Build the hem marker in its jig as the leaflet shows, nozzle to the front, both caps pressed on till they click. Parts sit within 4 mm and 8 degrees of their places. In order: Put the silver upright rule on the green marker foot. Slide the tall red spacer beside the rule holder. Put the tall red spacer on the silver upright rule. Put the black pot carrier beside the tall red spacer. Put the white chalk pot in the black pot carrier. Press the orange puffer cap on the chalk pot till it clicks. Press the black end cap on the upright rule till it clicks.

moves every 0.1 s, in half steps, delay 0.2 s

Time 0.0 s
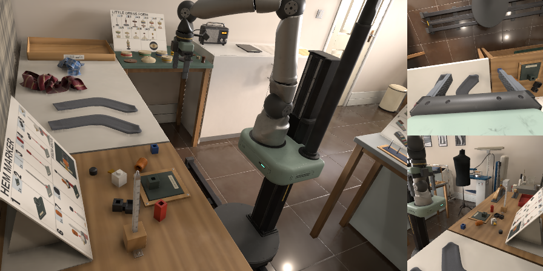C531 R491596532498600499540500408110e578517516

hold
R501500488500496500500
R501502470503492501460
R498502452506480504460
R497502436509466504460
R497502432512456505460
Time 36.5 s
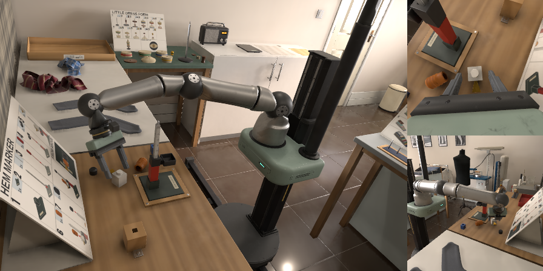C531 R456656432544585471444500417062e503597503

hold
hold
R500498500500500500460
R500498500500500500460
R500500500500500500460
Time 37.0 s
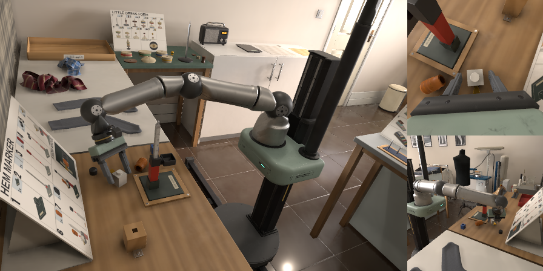C531 R457658432544585470444500417062e503597504

R500500500500500500467
hold
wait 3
R502484499500502500500
R504468500500508500500
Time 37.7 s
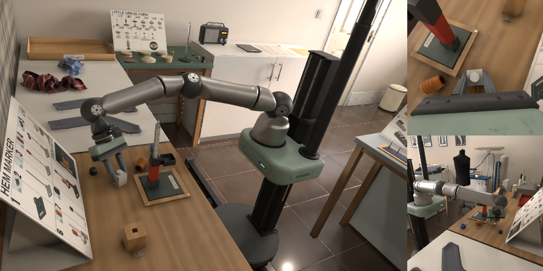C531 R457658432544585470444500417033e503597504

R511462504500522500500e500462554
R517466507500536500500
R521468512498544501500
R524468517498550501500
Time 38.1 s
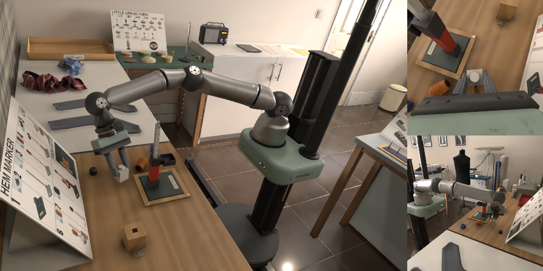C531 R459651433538585464431500427033e503589514

R526466521499552498500
R528466524499552498500
R529466526500552500500
R532462529498552501500
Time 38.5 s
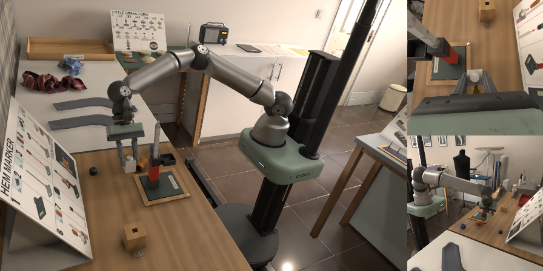C531 R465644437521585452409500459033e510572532

R534462528498550501500
R534462528499550498500
R534464523499552498500
R534464519500552500500
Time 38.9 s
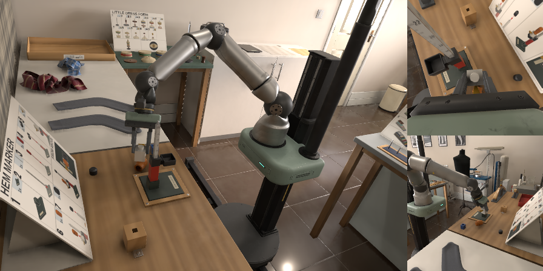C531 R472636443500584446400499499033e524552541

R536466513500552500500
R535470507502550499500
R533474499502550499500
R533478490500552500500
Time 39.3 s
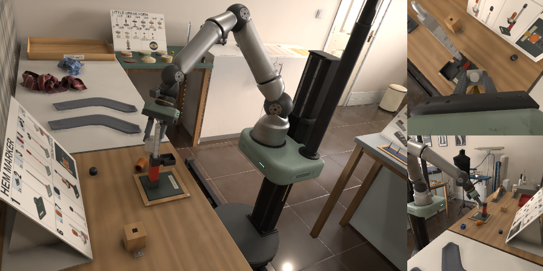C531 R480628446479584450407499538033e543532534

R533482486500550500500
R529486481500550500500e576466419
R525492479500546500500e559480430
R523496475500542500500e545490442
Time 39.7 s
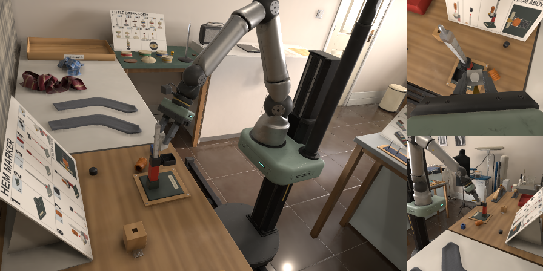C531 R487624443462584462429500570033e562521516

R521500471500536500500e530496449
R519506470500530500500e516502456
R514510475500522500500e505504466
R507510487500512500500e501504479
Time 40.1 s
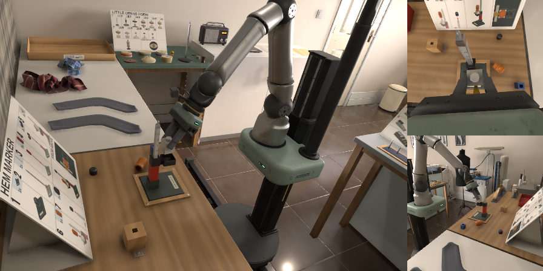C531 R492624437453584473451500587033e569520505

R503506496e498502492
Re499500498
hold
hold
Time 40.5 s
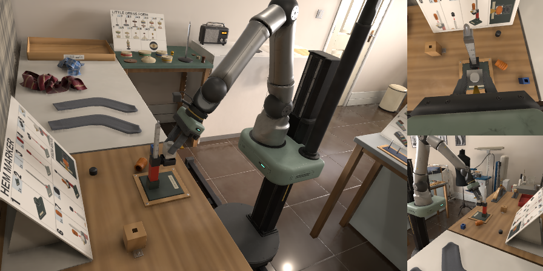C531 R493626436452584476455500590033e569520502

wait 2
R499506498
R497512499
R497512499
R500510500
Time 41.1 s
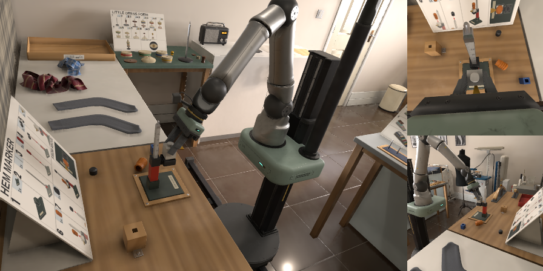C531 R493627436452584476455500589033e569521501

R500512500
R500512500
R500512500
R500512500
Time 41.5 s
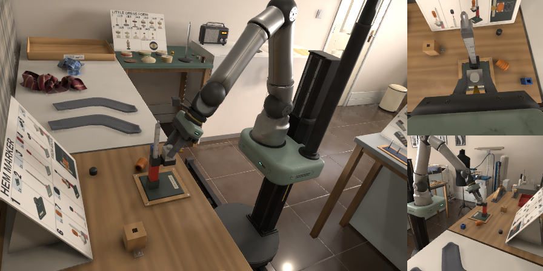C531 R493630435452584476455500589033e568521500

hold
hold
R500500500
hold
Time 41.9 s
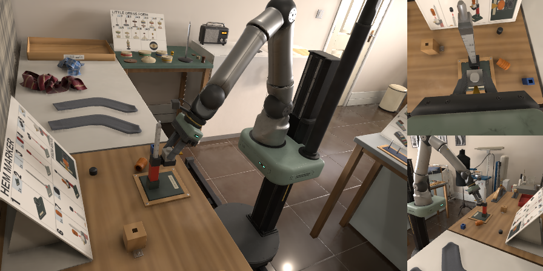C531 R493631435452584476455500589033e567522499

R500500500500500500518
hold
hold
hold
hold
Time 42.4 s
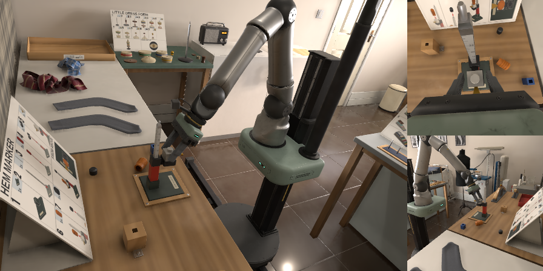C531 R493631435452584476455500589051e567522499

hold
R509486504
R518468509
R525456514
R527456518500498500512
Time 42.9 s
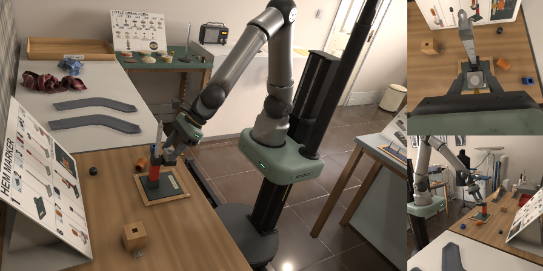C531 R494629436452584476455500589051e570520502

R521468528500490500500
R508482538501480497500
R495500543501474497500
R485514541502470499500
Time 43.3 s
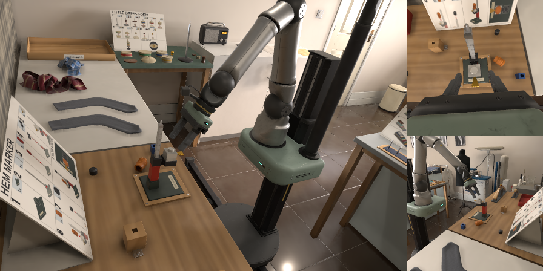C531 R499621441453584473450500587063e578517509

R476526541502466499500
R461540542502462499500
R447554542502460499500
R438562538502458499500
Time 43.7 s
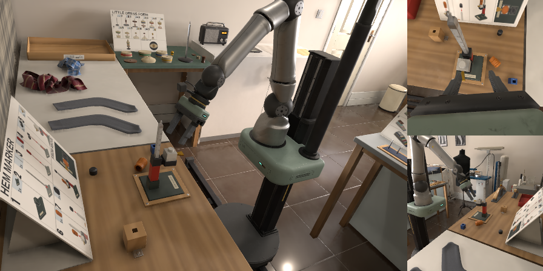C531 R495625451461585464431500573063e569519517

R437566534502458499500
R437568530502456499500
R439568526502456499500
R453558522502462499500
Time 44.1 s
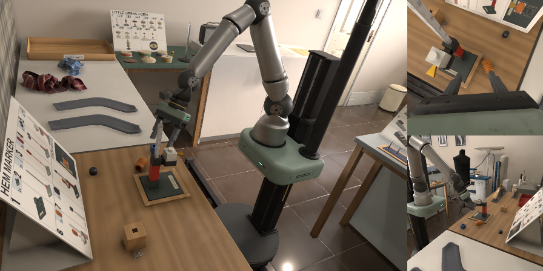C531 R481639459475586455412499547063e543532534

R467546514502472499500
R482528504500484500500
R493514499
R499504498
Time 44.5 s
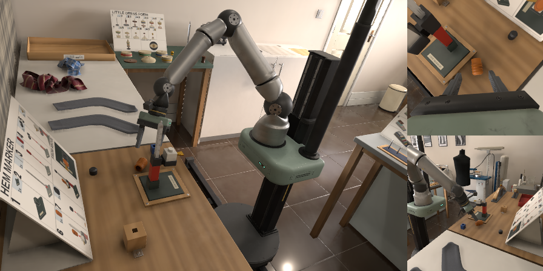C531 R471651462488587451403500523063e529546542

hold
hold
hold
hold
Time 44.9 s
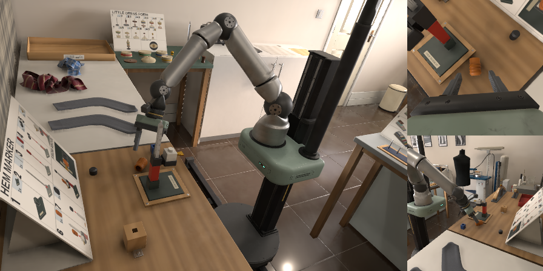C531 R471652462489586451402500522063e529546542

R498514492
R496528484
R494536479
R494538479
R496534482
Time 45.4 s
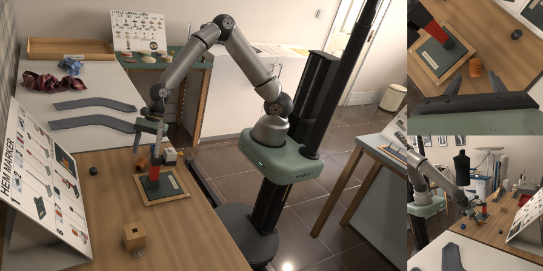C531 R470656460489586451403500522063e525549539

R496522488
R499510494
hold
hold
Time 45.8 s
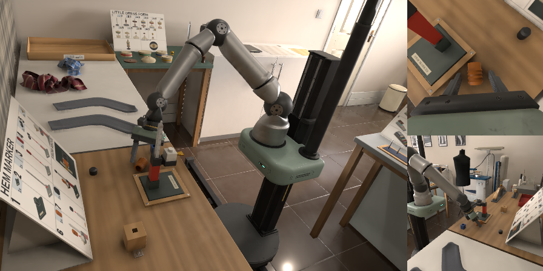C531 R470662456489586451402500522063e522553536

R499500503502500499460
R498500501502500499460
R500500500500500500460
R503500501500500500490
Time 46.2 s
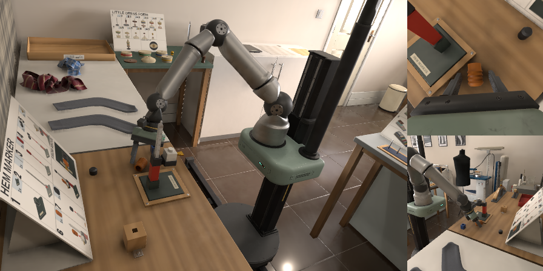C531 R469662456489587452402500522036e522552536

R500500500500500500490
R500500500500500500490
R500500500
hold
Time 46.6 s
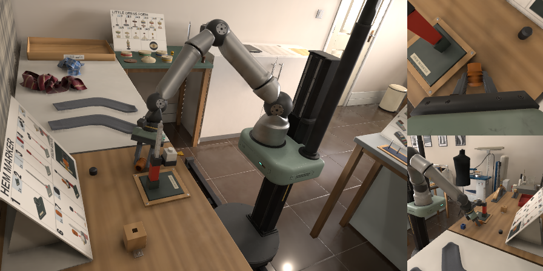C531 R469662456489587452402500522034e522552536

hold
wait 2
R502482499501500502500
R506462499506496504500
R514450497520488508500
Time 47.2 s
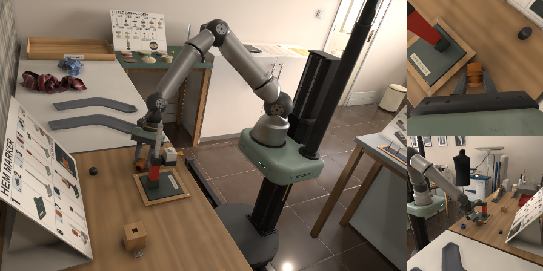C531 R470661456489587452402500522034e523551536

R521448494533482512500
R530446494539478516500
R534446496543476519500
R536444495545476518500
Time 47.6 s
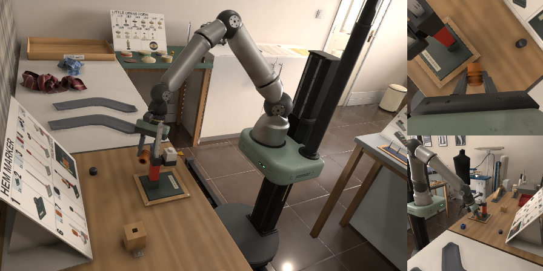C531 R474649455485594469401487508034e534538523

R539442494545478518500
R542440495543478519500
R543438492543476519500
R539440489545476518500
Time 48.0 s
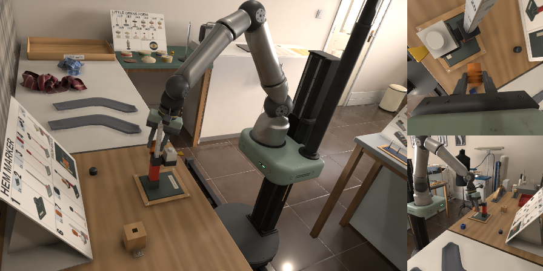C531 R483636454474597497405474484034e550527508

R536442487545476518500
R532446484543476519500
R531452482543476519500
R525458479545476518500
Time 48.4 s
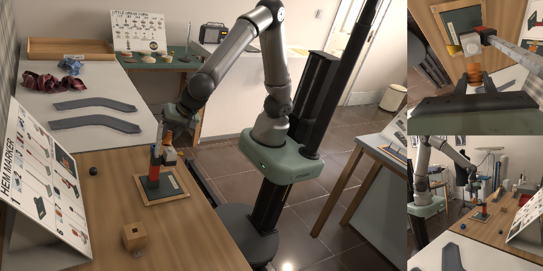C531 R491623452459588522414470458034e561523501

R517464476543476519500
R510474475543476519500
R506482472543478519500e483520457
R500490469542478517500
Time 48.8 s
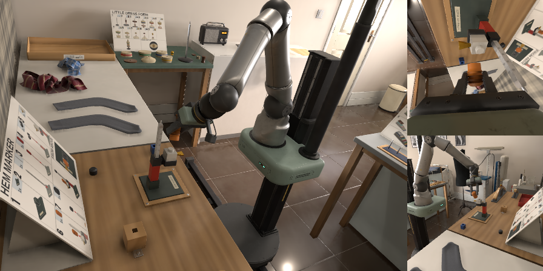C531 R496615447441571539429477434034e563525493

R494498470539478516500
R491508473530482514500
R492516479521488510500
R495514489512494505500
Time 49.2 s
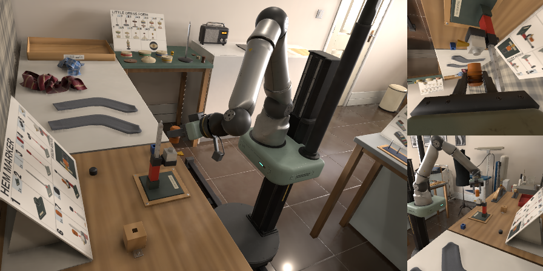C531 R495615440427550546442490419034e559531483

R498508496
hold
R500502500
hold
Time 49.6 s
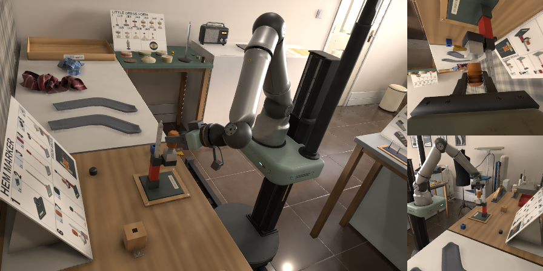C531 R494617439424546546445492417034e557533480

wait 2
R502504499
R501510497501498502500
R501512497
R500512500
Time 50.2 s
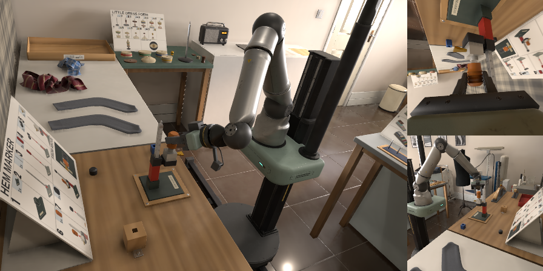C531 R494618438424545546445492417034e557533479

R500512500
R500512500
R498512501
R497512499
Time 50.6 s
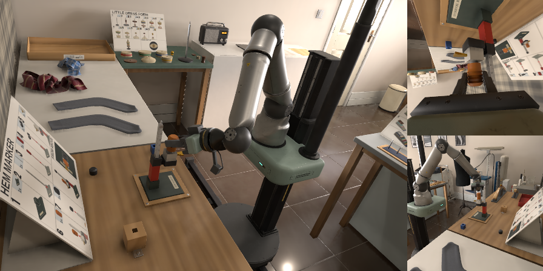C531 R494620438423545546445492417034e556534478

R499514498
R497518499
hold
hold
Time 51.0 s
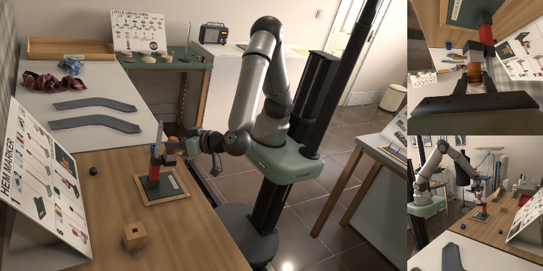C531 R494622438423544546445492417034e555535477

R497506499
R498498501
R498494501
R500490500
R500492500
